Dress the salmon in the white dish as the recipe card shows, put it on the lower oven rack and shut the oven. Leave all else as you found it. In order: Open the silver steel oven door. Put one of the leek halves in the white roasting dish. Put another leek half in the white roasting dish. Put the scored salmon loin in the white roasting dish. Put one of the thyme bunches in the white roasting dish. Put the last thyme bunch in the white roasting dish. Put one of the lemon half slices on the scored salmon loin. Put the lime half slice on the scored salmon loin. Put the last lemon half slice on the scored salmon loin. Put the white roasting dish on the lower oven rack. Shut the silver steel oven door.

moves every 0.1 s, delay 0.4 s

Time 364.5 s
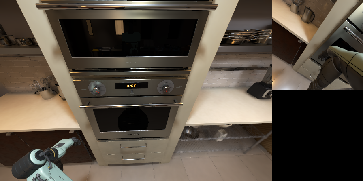C534 R400663319500600500498500600115t519487648i527625649m505626650r484626645e463662260 E500534

hold
E492501
E473502
E444504
E413506
E384508
E362509
E348510
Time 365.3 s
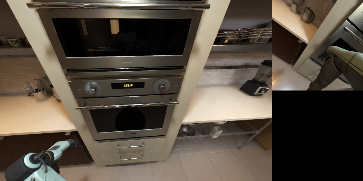C534 R395663313500600500492500600115t519487648i527625649m505626650r484626645e461662258 E496534

E343510
E347510
E360510
E382508
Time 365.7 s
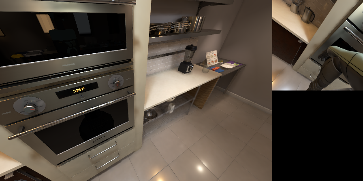C536 R367662250500600500444500583115t519487648i527625649m505626650r484626645e452661234 E467536

E410506
E444504
hold
hold
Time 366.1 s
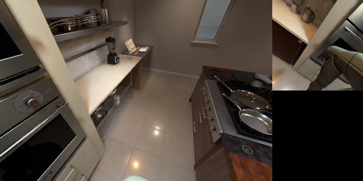C539 R382661163500600500405500532115t519487648i527625649m505626650r484626645e459660203 E429539

hold
hold
hold
hold
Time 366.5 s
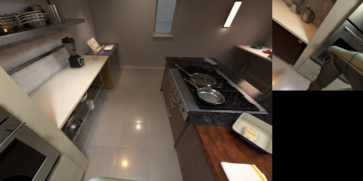C540 R402661136500600500400500507115t519487648i527625649m505626650r484626645e467660193 E415540

hold
B500500498
B499500495
B498500490
B498500485
B497500480
B496500476
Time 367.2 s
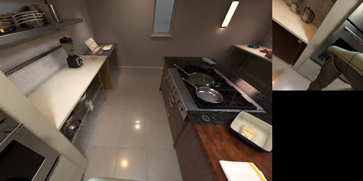C540 R403661135500600500400500507115t519487648i527625649m505626650r484626645e467660193 E414540

R500500501 B496500471
B496500467
B495500463
R499500500 B494500459
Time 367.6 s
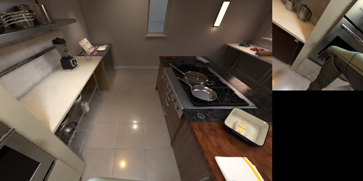C540 R403661135500600500400500507115t519487648i527625649m505626650r484626645e467660193 E414540

B493500455
B492500452
B492500448
R500500501 B492500445
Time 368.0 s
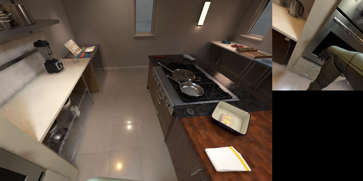C540 R403661136500600500400500507115t519487648i527625649m505626650r484626645e467660193 E414540

B492500442
B491501440
B490501437
B490501436
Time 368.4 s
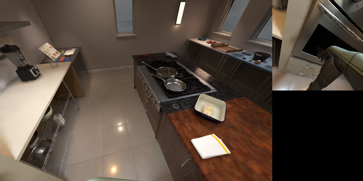C540 R402661136500600500400500507115t519487648i527625649m505626650r484626645e467660192 E414540

B490501434
B490501433
B490501432
B490501431
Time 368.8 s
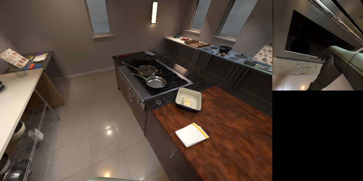C540 R402661136500600500400500507115t519487648i527625649m505626650r484626645e467660192 E414540

B489501430
B489501430
B490501431
B490501432
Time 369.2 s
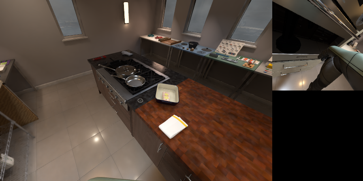C540 R402661136500600500400500507115t519487648i527625649m505626650r484626645e467660192 E414540

B490501432
B490501433
B490501435
B491501437
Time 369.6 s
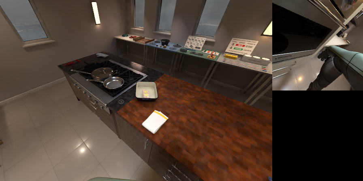C540 R402661136500600500400500507115t519487648i527625649m505626650r484626645e467660192 E414540

B491501439
B491501441
B492501443
B492501446
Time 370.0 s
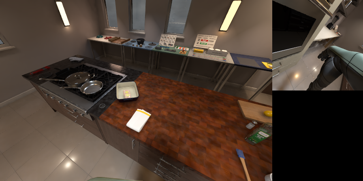C540 R402661136500600500400500507115t519487648i527625649m505626650r484626645e467660192 E414540

B492501450
B493501454
B494501457
B495501460
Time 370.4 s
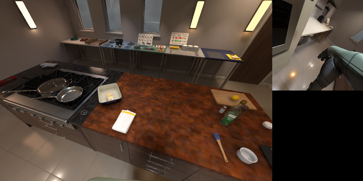C540 R402661136500600500400500507115t519487648i527625649m505626650r484626645e467660192 E414540

B495501465
B495501469
R501499499 B496501473
B497501478
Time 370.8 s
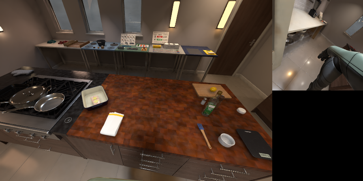C540 R402661136500600500400500507115t519487648i527625649m505626650r484626645e467660193 E414540

B498501482
B498501486
B499501491
R501500500
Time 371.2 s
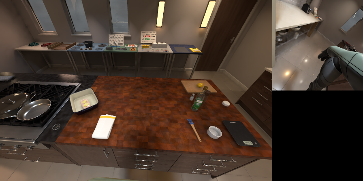C540 R402661135500600500400500507115t519487648i527625649m505626650r484626645e467660193 E414540

hold
hold
B500500500
E507500
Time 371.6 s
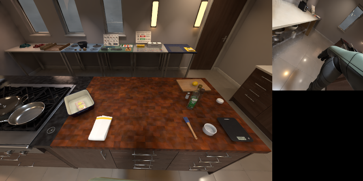C540 R402661135500600500400500507115t519487648i527625649m505626650r484626645e467660193 E414540

E522500
E544500
E569501
E593501
E615502
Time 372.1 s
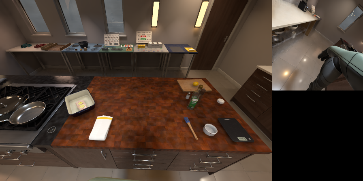C540 R401661137500600500400500508115t519487648i527625649m505626650r484626645e466660194 E415540

E634502
E650502
E663502
E671502
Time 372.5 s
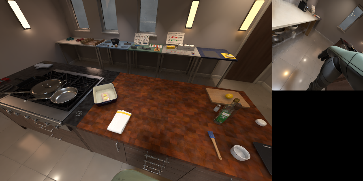C540 R378661172500600500408500538115t519487648i527625649m505626650r484626645e457660206 E433540

E677502
E678502
E675502
E668502
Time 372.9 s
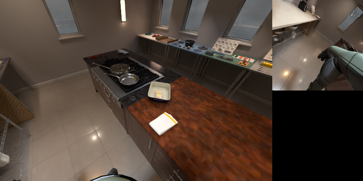C540 R369661261500600500451500587115t519487648i527625649m505626650r484626645e452660239 E471541

E657502
E643502
E625502
E605502
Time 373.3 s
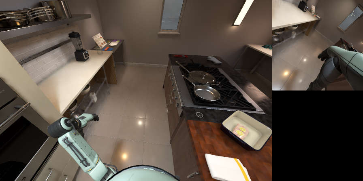C541 R430661346500600500527500596115t519487648i527625649m505626650r484626645e473660271 E516541

E582501
E557501
hold
hold
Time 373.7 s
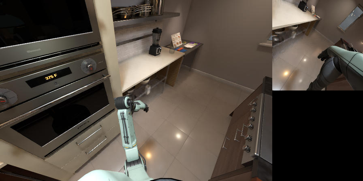C541 R511660366500600500578500563115t519487648i527625649m505626650r484626645e503659280 E551542

hold
hold
hold
hold
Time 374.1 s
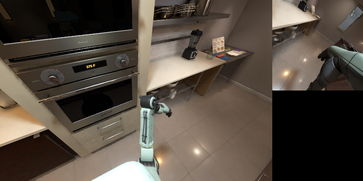C542 R544660360500600500591500542115t519487648i527625649m505626650r484626645e515659278 E565542

hold
R498497504503501502500t500502501i500498501m500498500r500498500
R495494510507503504500t500505501i500495501m500494500r500495500
R493491514511504505500t500508501i500492501m500491500r500491500
R490490517513505507500t500510500i500490500m500490500r500490500
R489490517513506509500t500511500i500490500m500489500r500489500
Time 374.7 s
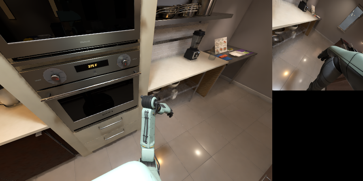C542 R545660360500600500591500541115t519487648i527625649m505626650r484626645e516659278 E566542

R489490517513506510500t500511500i500490500m500489500r500489500
R488490516512507511500t500511500i500490500m500489500r500489500
R487491514511508512500t500511500i500489500m500489500r500489500
R487492513511508512500t500511500i500490500m500489500r500489500
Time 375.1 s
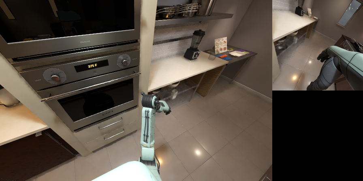C542 R541656367491598517594503535098t520497649i527614650m505615650r484616645e516659279 E566542

R488492514511507512500t500511500i500490500m500489500r500489500
R488491514510507513500t500499500i500500499m500499500r500495500
R489490514510507513500t500509499i500494499m500497499r500495500
R489490515510507513500t500499500i500498500m500498500r500499500
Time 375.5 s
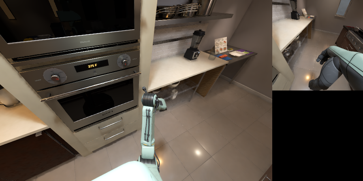C542 R534652375477590536596514525072t520511649i527601650m505601650r484602645e516658281 E566542

R488491515509507513500t500503500i500495500m500495500r500497500
R488491515509506513500t500503500m500499500
R488490514509506514500t501520497i500490499m500496499
R489490514508507515500t500501500i500499500m500499500
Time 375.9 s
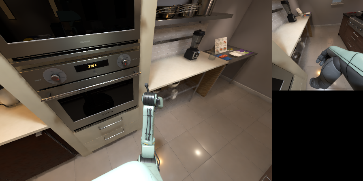C542 R529647382466578553594529518058t520519648i527594649m505595649r484593645e516657282 E566542

R489491514507507515500t500501500i500499500
R489491514507506515500t499491502i500504501
R489491513506506515500
R489491513506506515500t500497500
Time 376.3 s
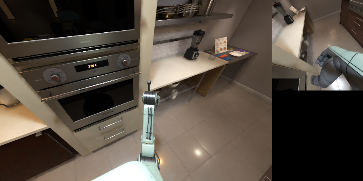C542 R523643389457562566588546514041t520529647i527587649m505591649r484591646e516657283 E566542

R488491513506506515500
R488491513505506516500
R489491513504506516500
R489491513504506516500
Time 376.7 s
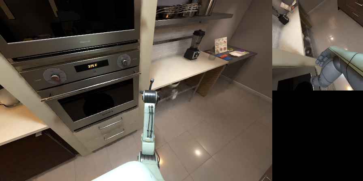C542 R517638396452544576576564511050t519522649i527591650m505591650r484591646e516656285 E566542

R488491512503506516500
R489491512503505516500
R489491512503505516500
R489491512502505517500
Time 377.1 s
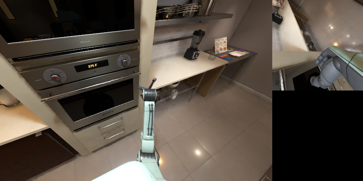C542 R512633402451526583559580509051t519521648i527591650m505591650r484591646e516655287 E566542

R489491512502505517500
R489491512501504517500
R489491512501504517500
R490491511501504516500
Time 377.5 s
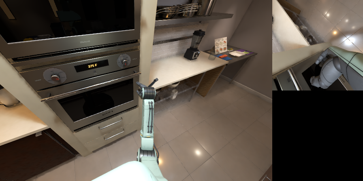C542 R507628408454510588538592509051t519521648i527591650m505591650r484591646e515653289 E566542

R490492510500504515500
R492493508500503512500
R494496505500502508500
R497498502500501504500
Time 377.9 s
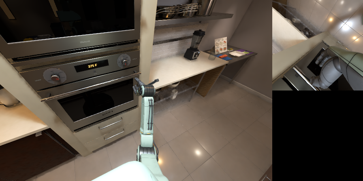C542 R502624414459497591513599509051t519521648i527591650m505591650r484591646e515652292 E566542

hold
hold
hold
hold
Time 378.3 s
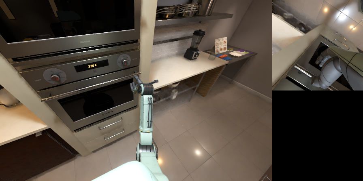C542 R499621417464491593497600508051t519521648i527591650m505591650r484591646e515650294 E566542

R496499507t500503500i500496499m500497500r500496500
R491498516t500504500m500499500
R486497523500499500500t501517497i500490498m500496499
R484497527t500501500i500499500m500498500
R486498527t500507499i500497500m500497500
